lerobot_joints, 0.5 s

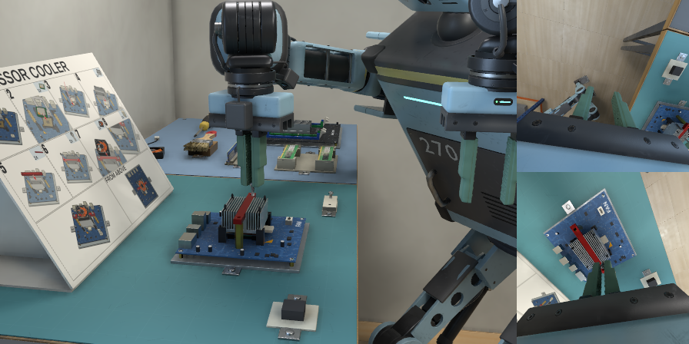R joints 132 -1 -80 63 94 -102 -151, 564 43 114, -2 2 -100, -59 81 2, 7. L joints 145 68 -84 123 111 -106 113, 400 314 148, 0 0 -100, 81 -59 0, 34. Torso joints 291. Base. Camera 912 748 348, -43 -86 -28, -89 45 1
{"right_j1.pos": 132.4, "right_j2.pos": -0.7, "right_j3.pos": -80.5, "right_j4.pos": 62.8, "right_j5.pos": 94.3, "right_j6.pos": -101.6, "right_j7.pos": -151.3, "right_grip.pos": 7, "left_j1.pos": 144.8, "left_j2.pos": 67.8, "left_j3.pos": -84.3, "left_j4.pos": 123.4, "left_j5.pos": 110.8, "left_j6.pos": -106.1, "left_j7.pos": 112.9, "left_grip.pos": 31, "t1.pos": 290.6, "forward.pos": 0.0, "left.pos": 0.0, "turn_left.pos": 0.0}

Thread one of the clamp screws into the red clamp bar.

{"right_j1.pos": 131.3, "right_j2.pos": -6.5, "right_j3.pos": -81.5, "right_j4.pos": 50.5, "right_j5.pos": 91.4, "right_j6.pos": -100.0, "right_j7.pos": -163.0, "right_grip.pos": 0, "left_j1.pos": 144.8, "left_j2.pos": 67.9, "left_j3.pos": -84.3, "left_j4.pos": 123.4, "left_j5.pos": 110.8, "left_j6.pos": -106.1, "left_j7.pos": 112.9, "left_grip.pos": 31, "t1.pos": 290.6, "forward.pos": 0.1, "left.pos": 0.2, "turn_left.pos": 0.0}
